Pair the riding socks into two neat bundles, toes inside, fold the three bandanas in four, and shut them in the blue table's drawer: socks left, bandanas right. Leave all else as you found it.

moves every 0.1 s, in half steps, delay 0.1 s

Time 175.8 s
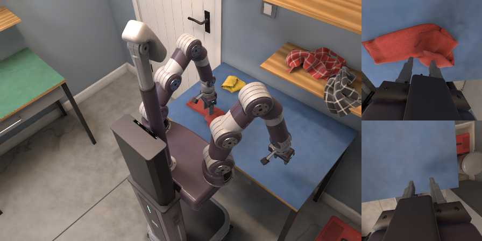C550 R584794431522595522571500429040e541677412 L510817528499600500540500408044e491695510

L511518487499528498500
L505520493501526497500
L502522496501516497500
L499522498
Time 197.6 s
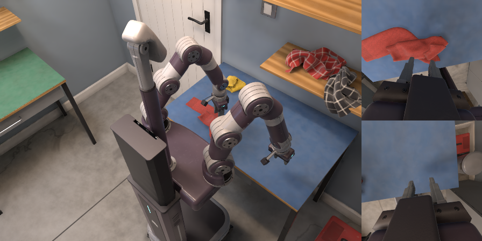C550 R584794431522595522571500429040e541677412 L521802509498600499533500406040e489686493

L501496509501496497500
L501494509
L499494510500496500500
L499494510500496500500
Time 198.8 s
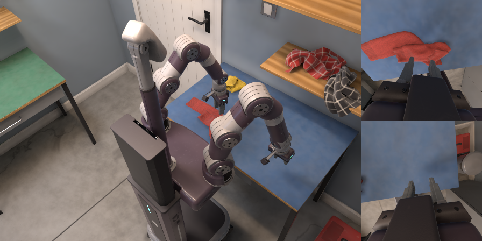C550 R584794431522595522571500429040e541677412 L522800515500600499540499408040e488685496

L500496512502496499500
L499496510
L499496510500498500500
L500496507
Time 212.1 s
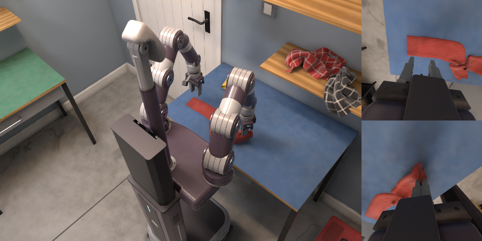C550 R553812481499600501515501401005e537693450 L492802552501600500571499429040e472688517

R547500470499492498500
R547500470499492498500
R549500469500492500500
R546502468500492500500
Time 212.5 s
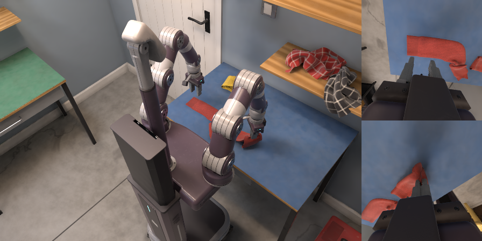C550 R563812476500600501520501402005e542694448 L492802552501600500571499429040e472688517

R546504468499492498500
R550512466499492498500
R553520464499492498500
R555526463501492497500
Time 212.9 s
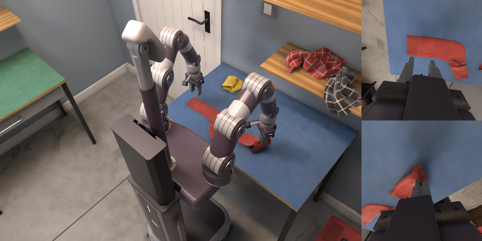C550 R575815468499600500526501403005e551697443 L492802552501600500571499429040e472688517

R553532464501492497500
R546532468499492498500
R538528473500492500515
R526520480500494500504
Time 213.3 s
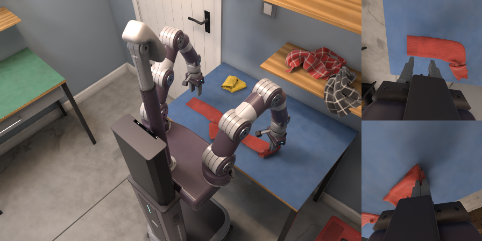C550 R586822461499600501532501405014e560703441 L492802552501600500571499429040e472688517

R515514489499494498513
R504506495
R499502498501500497526
R499496498
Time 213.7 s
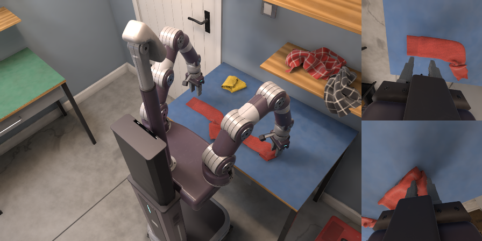C550 R587824460500600501534501406036e562704441 L492802552501600500571499429040e472688517

R501488497500500500500
R500472493
R498456489500500500504
R497444488
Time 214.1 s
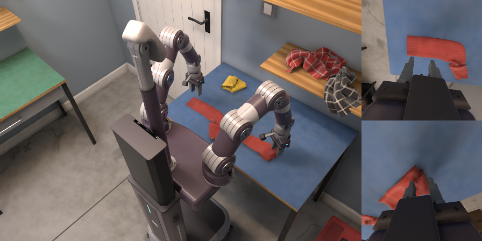C550 R588818459500600501534501406040e559700438 L492802552501600500571499429040e472688517

R496442486
R497450488
R499464491
R501480495
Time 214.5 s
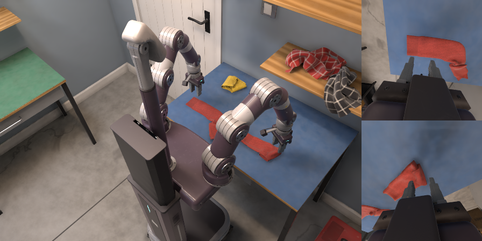C550 R587808457500600501534501406040e554693434 L492802552501600500571499429040e472688517

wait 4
R497498499
hold
hold
R498500501
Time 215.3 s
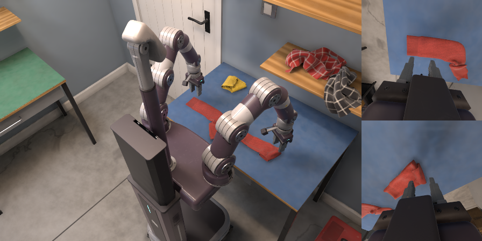C550 R587807456500600500534500406040e554693434 L492802552501600500571499429040e472688517

hold
R499498498
hold
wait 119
L491506505
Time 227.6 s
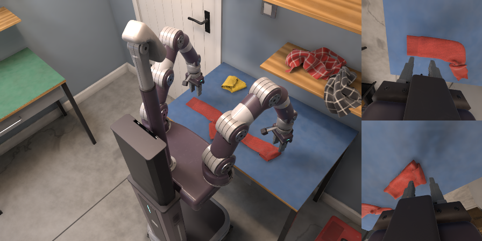C550 R587807457500600500534500406040e554693434 L492802552501600500571499429040e472688517

L484514512
L478524518499498498500
L474530522
L475534521499498498500
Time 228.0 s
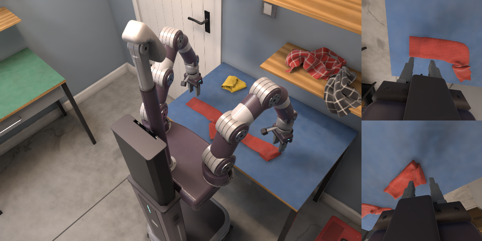C550 R587807456500600501534500406040e554693434 L488806555501600499571498430040e471691522

L478536518498498497500
L482536513
L487536510499498498500
L491538505499496498500
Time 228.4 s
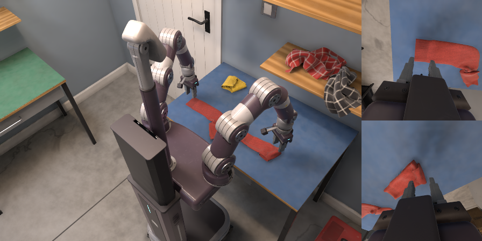C550 R587807457500600500534500406040e554693434 L484815559503600498572496431040e469697529

L494538501
L497536499
L499534498500500500500
L499526498
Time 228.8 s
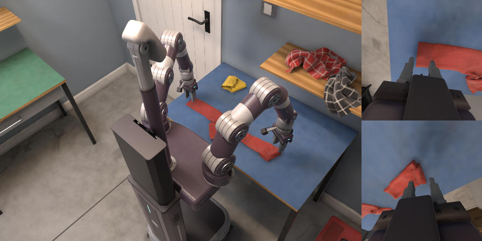C550 R587807457500600500534500406040e554693434 L483823559504600497573495432040e471704534

L500516500
L499506498
hold
L499498498
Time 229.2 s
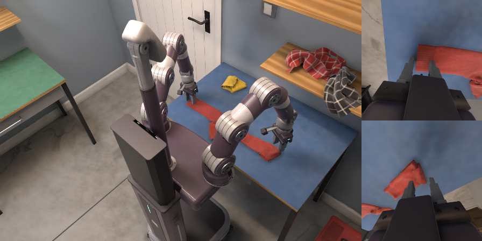C550 R587807457500600500534500406040e554693434 L483827559504600496573495432040e471706535

hold
hold
L499500498
hold
L499500498
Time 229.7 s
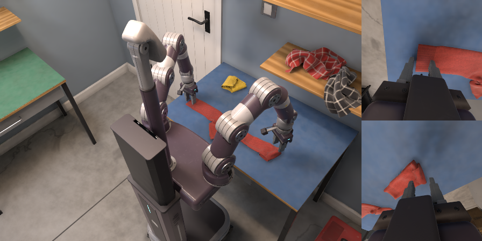C550 R587807457500600500534500406040e554693434 L483827560504600497573495432040e471706535

L499500498
L499502498
hold
hold
L499500498
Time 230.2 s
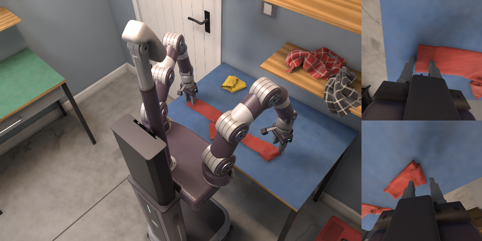C550 R587807457500600500534500406040e554693434 L483828560504600497573495432040e471706535

hold
L499500498
L499502498
hold
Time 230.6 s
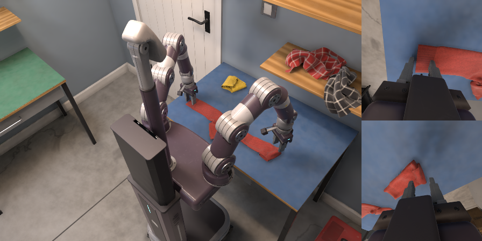C550 R587807457500600500534500406040e554693434 L483828559504600497573495432040e471707536

hold
L501500497500500500493
L502500496
L504498495500500500494
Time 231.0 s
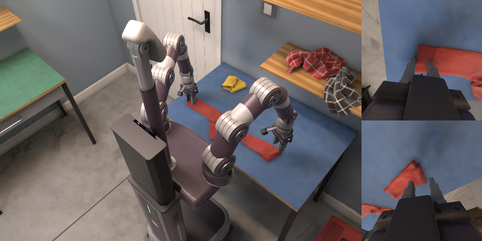C550 R587807457500600500534500406040e554693434 L484828559504600496573495432033e472707536

L504498495
L503500494500500500490
L505502493500500500490
L505502493500500500495
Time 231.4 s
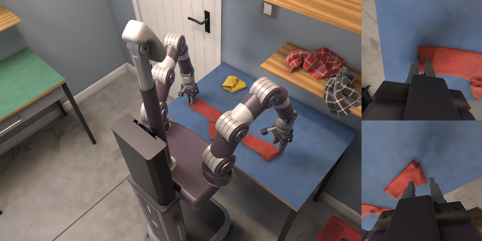C550 R587807457500600500534500406040e554693434 L485829558504600496573495432017e473707535

L503500494
L503500494500500500496
L505502493
L505502493500500500495
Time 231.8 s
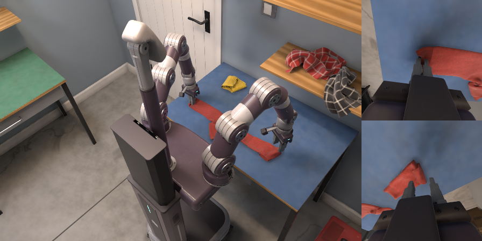C550 R587807457500600500534500406040e554693434 L486829557504600497573495432007e474707535

L505502493
L503502494
L503502494
hold
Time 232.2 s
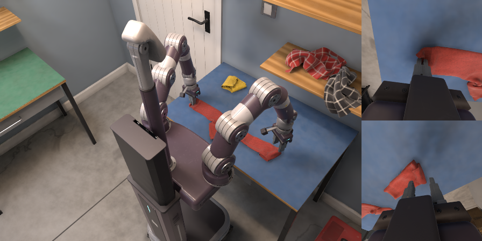C550 R587807457500600500534500406040e554693434 L487829557504600497573495432004e474707534

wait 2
L498500497
L499494498
L497490499
L496488500
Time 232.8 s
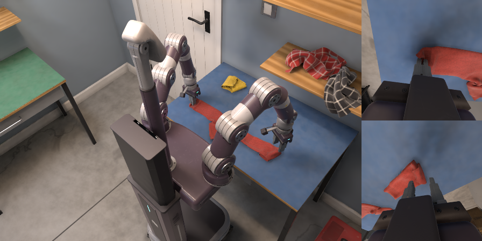C550 R587807457500600500534500406040e554693434 L487828557504600496573495432004e474706534

L497488502
L496490505
L496494505
L495496503
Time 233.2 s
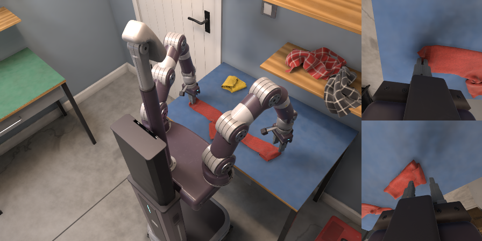C550 R587807456500600500534500406040e554693434 L486826557504600496573495432004e473705534

L493496504
L494496506
L494498506
L494498506
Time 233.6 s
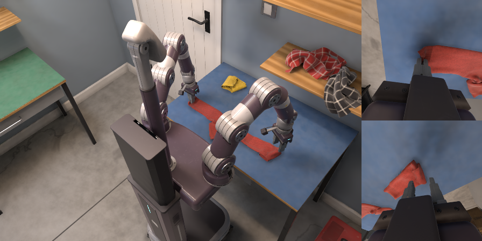C550 R587807457500600500534500406040e554693434 L485826559504600496573495432004e472705534

L494498506
L492498507
L493498508
L493498508
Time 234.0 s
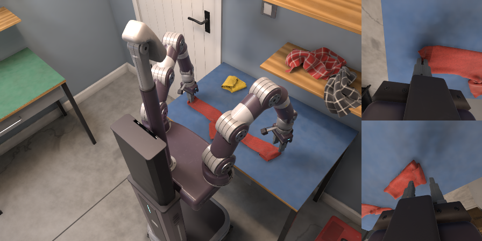C550 R587807457500600500534500406040e554693434 L484826560504600496573495432004e471705535

L493498508
L493496508
L493496508
L493498508
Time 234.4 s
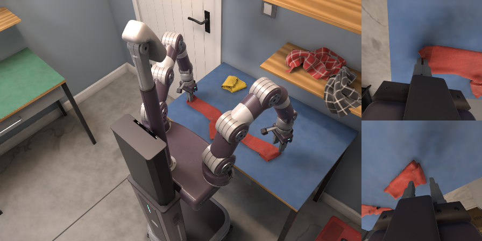C550 R587807457500600500534500406040e554693434 L482825562504600496573495432004e470706536

L493500508
L493498508
L493498508
L493498508
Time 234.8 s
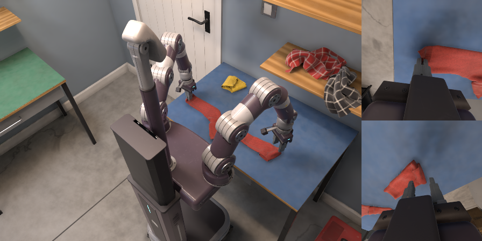C550 R587807457500600500534500406040e554693434 L481826564504600496573495432004e469706536

L493498508
L493498508
L493498508
L493498508
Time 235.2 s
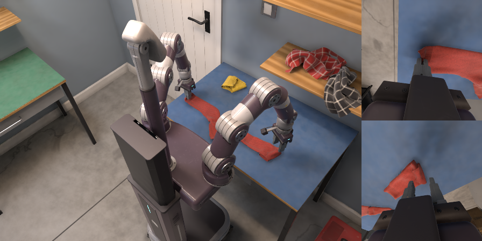C550 R587807457500600500534500406040e554693434 L480826567504600496573495432004e468707537

L493498508
L495498507
L495498507
L493498508
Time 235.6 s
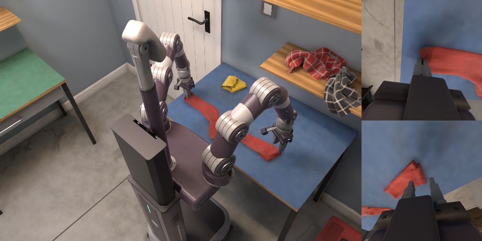C550 R587807457500600500534500406040e554693434 L479825569504600496573495432004e467708538

L493498508
L493498508
L495498507
hold
